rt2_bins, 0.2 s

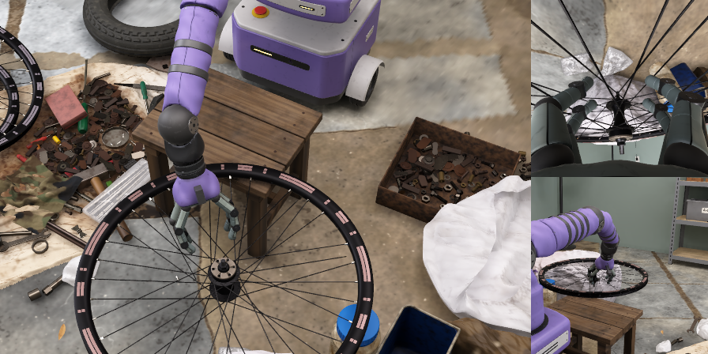R 791 172 315, 25 35 -90, -73 68 6, 68, tips 18 -42 147, 18 42 147, -18 42 147, -18 -42 147. Camera 1552 693 1642, -56 -29 -78, -46 89 0

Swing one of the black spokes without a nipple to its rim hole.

0 128 128 121 128 128 128 116 128 128 128 128 128 128 128 128 128 128 128 128
